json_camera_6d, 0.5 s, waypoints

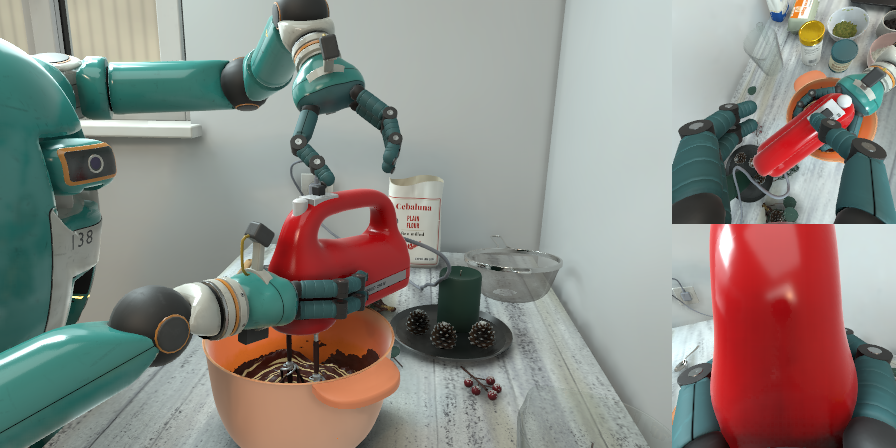R -9 67 648, 66 -10 74, 75 16 -64, 70, tips 0 -43 146, 12 43 147, -12 45 147. L 24 -69 622, 30 89 -34, -95 28 -10, 58, tips 0 38 146, 12 -38 146, -12 -38 147. Base. Camera 1195, 0 -96 -27
{"right": {"position": [-0.009, 0.067, 0.648], "rotation": [0.057, -0.981, -0.183, 0.747, 0.164, -0.644], "gripper": 0.070, "thumb": [0.000, -0.043, 0.146], "index": [0.012, 0.043, 0.147], "middle": [-0.012, 0.045, 0.147]}, "left": {"position": [0.024, -0.069, 0.622], "rotation": [-0.003, -0.358, -0.934, -0.954, 0.281, -0.105], "gripper": 0.058, "thumb": [0.000, 0.038, 0.146], "index": [0.012, -0.038, 0.146], "middle": [-0.012, -0.038, 0.147]}, "base": [0.000, 0.000, 0.000]}

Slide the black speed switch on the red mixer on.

{"right": {"position": [-0.009, 0.065, 0.648], "rotation": [0.057, -0.981, -0.183, 0.747, 0.163, -0.644], "gripper": 0.056, "thumb": [0.000, -0.001, 0.131], "index": [0.012, 0.008, 0.139], "middle": [-0.012, 0.010, 0.139]}, "left": {"position": [0.010, -0.065, 0.608], "rotation": [-0.003, -0.358, -0.934, -0.954, 0.281, -0.104], "gripper": 0.061, "thumb": [0.000, 0.040, 0.146], "index": [0.012, -0.039, 0.146], "middle": [-0.012, -0.038, 0.146]}, "base": [0.000, 0.000, 0.000]}
